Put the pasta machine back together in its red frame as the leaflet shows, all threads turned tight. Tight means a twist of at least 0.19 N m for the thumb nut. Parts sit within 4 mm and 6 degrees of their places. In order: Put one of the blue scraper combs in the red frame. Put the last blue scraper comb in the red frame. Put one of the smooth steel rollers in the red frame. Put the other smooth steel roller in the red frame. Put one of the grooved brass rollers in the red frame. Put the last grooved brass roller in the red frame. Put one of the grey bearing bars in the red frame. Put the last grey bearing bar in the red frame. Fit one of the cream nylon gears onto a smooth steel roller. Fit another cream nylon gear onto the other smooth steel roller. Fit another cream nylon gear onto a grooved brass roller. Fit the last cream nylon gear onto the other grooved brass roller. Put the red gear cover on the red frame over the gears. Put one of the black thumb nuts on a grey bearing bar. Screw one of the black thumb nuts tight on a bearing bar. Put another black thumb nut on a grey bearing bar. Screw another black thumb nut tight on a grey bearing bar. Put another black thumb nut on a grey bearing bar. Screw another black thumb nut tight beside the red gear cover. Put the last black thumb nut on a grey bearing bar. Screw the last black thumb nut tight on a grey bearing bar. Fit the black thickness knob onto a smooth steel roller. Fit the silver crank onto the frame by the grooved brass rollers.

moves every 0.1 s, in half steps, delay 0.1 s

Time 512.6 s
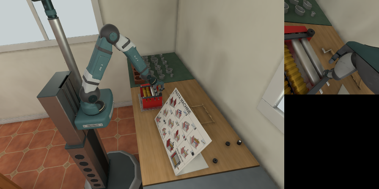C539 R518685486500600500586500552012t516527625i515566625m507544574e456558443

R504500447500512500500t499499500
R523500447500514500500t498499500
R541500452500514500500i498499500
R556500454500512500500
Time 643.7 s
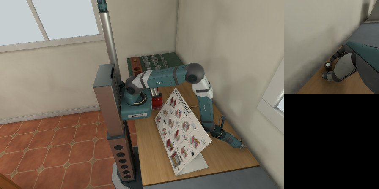C539 R631713385569566530540500408023t515520624i515573625m506544574e553598406

Rt500506500i500495500
Rt500505500i500495500
Rt500504500i500495500
Rt500504500i500495500
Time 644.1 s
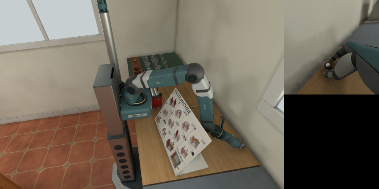C539 R631713385569566530540500408013t515527625i515567626m506544574e553598406

Rt500504500i500494500
Rt500501500i500498500
Rt500509497i501491497m500500499
Rt502518494i503483494m500500497
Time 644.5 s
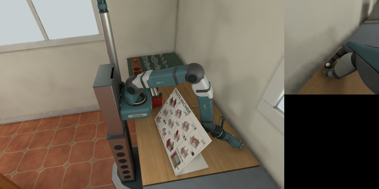C539 R631713385569566530540500408010t515529625i515564626m506544574e553598406

Rt503524491i504478491
Rt502522492m500500497
Rt502522492i503478491m500500497
Rm500500497
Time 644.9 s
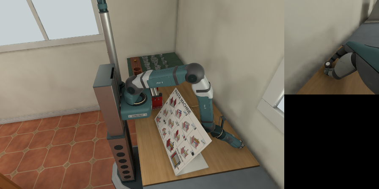C539 R631713385569566530540500408006t515532624i517562625m506544571e553598406

R500494500m500500497
R498482501
R498468501t503522492m500500497
R500458500
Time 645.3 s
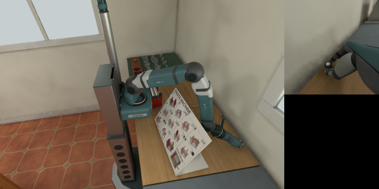C539 R631710386569566530540500408006t515532624i516562625m506544567e553597406

R500456500
R503456501m500500497
R501466502
hold
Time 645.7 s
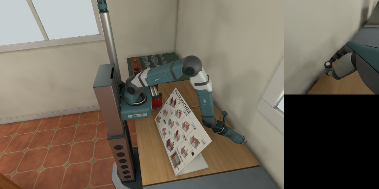C539 R631701386569566530540500408006t515532624i516562625m507544564e549589408

R500496500
hold
hold
R491478491503504497500
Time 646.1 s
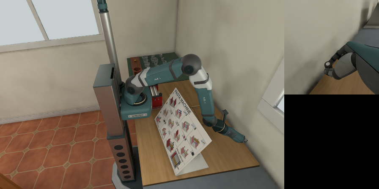C539 R631700386569566530540500408006t515532624i516562625m507544563e548588408

R484454479506510495500
R477432469511514491500
R472420462513518490500
R471414460512518488500
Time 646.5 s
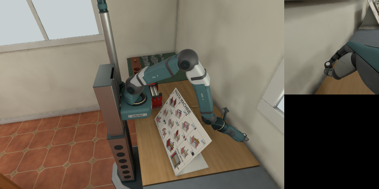C539 R628689381575560528533503406006t515532624i516562625m507544563e544581408

R469412459512518488500
R466414458514520487500
R461416456516520486500t504522492m500501500
R458418455515522485500
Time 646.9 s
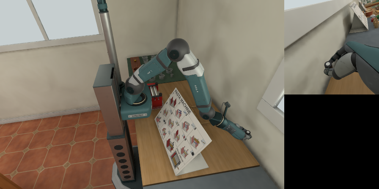C539 R621671372583551522520511403006t515532624i516562625m507544563e533569408

R456418456515522485500
R456420456514522483500
R456420456514522483500
R456420456514522483500
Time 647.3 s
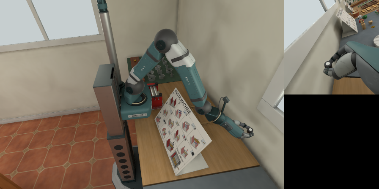C539 R612653362592538514506520402007t516532624i516562625m507545563e520559410

R456422456514520483500
R453428453515522480500
R450440452515522480500
R449464455514522478500
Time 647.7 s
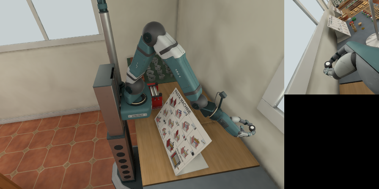C539 R603637353597524502494531405007t517532624i516562625m507545563e508552414

R448486457514522478500
R452498462513520481500
R460502470511516484500
R474502481506510489500
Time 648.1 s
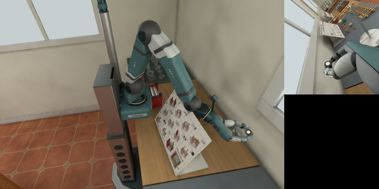C539 R593633344599511490486542410007t517532624i516562625m507545563e503551414

hold
hold
hold
hold
B498500504
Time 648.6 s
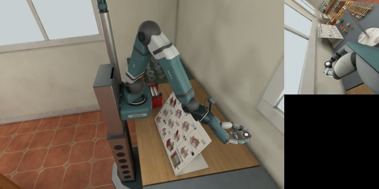C539 R591633342599507487485544411007t517532624i516562625m507545563e503551413

B496500510
B493500517
B489500524
B486500532
